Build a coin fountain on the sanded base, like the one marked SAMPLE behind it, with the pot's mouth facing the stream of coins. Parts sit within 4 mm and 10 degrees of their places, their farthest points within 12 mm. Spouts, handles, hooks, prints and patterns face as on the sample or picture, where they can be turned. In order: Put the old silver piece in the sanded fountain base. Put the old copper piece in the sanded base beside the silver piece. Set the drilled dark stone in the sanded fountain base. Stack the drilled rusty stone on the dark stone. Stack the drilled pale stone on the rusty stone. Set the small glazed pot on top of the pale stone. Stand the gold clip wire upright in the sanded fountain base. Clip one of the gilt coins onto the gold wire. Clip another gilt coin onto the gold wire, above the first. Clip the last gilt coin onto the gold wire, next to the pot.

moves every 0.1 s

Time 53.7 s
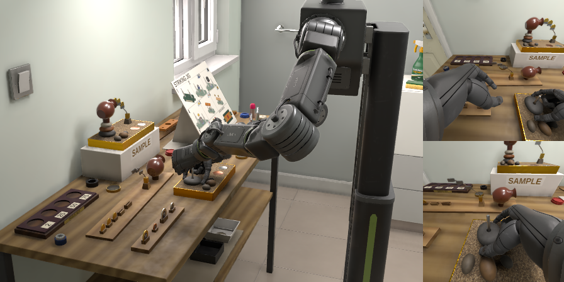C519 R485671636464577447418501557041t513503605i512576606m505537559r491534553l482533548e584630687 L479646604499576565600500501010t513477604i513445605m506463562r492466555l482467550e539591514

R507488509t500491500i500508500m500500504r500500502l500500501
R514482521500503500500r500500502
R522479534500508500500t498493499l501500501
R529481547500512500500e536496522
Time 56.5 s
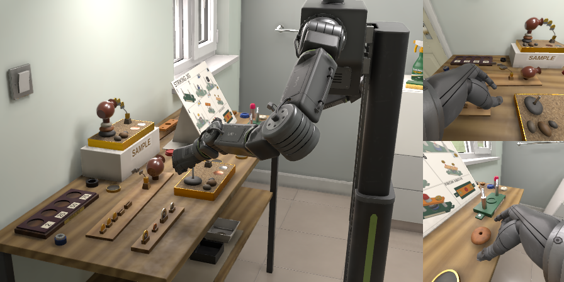C519 R551673752437577514523501597053t512495604i512584605m505537562r491534555l482533550e638606707 L479646604499576565600500501010t513477604i513445605m506463562r492466555l482467550e539591514

hold
hold
hold
hold
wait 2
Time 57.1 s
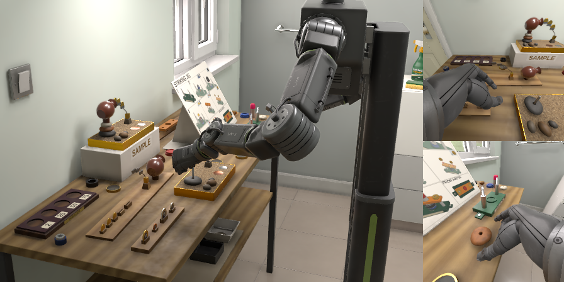C519 R550674753438577515524500597053t512495604i512584605m505537562r491534555l482533550e637607706 L479646604499576565600500501010t513477604i513445605m506463562r492466555l482467550e539591514

R494505502500494500500t500507500i500496500
R488510504500489500500t500512500i500490500
R485512506500486500500t500512500i500490500
R486510506500487500500t500512500i500491499
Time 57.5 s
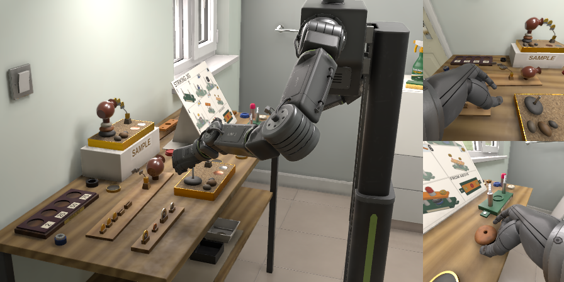C519 R547677754436577509513500599036t512506604i512574606m505537562r491534555l482533550e635608709 L479646604499576565600500501010t513477604i513445605m506463562r492466555l482467550e539591514

R491507503500491500500t500512500i500490500
R496503501t500512500i500489500
Rt499499500i500491500
Rt500504499m500500499l501500500
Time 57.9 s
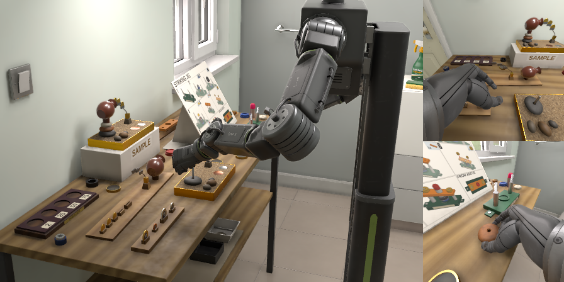C519 R545678754436577505508500600027t514512605i513568606m505537562r491534555l482533550e633607711 L479646604499576565600500501010t513477604i513445605m506463562r492466555l482467550e539591514

Rt500511498i501486498m500500497r500500498l501500498
Rt501519496i502482496
Rm500500497r500500497
Rt501521496i502480496m500500497l500500498
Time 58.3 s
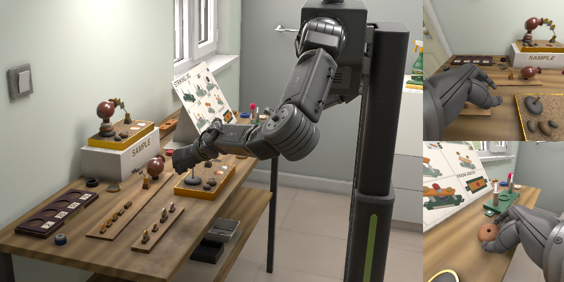C519 R545678754436577505507500600025t514514604i513566605m505537558r492534552l482533547e633607711 L479646604499576565600500501010t513477604i513445605m506463562r492466555l482467550e539591514

R500501500t500520496r500500498
Rm500500497r500500498l500500498
Rr500500498l501501498
hold
R500495500m500500498r500500498l500501498e501496505
R499486499e505491509
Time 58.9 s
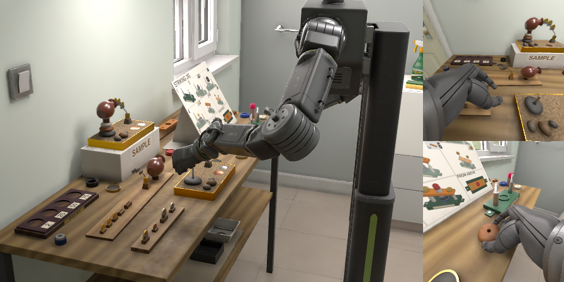C519 R545678754436577505507500600025t513514604i513566605m505537555r492534549l482534544e633607712 L479646604499576565600500501010t513477604i513445605m506463562r492466555l482467550e539591514

R494478489500498500500t500517497i501483497m500500498r500501498e506488510
R487476473500493500500t501511499i500489499m500501498l500501499e505491507
R479479456500489500500t502510499i500490499e502496503
R474484445500486500500t503513498i501488498r500501499e498502500
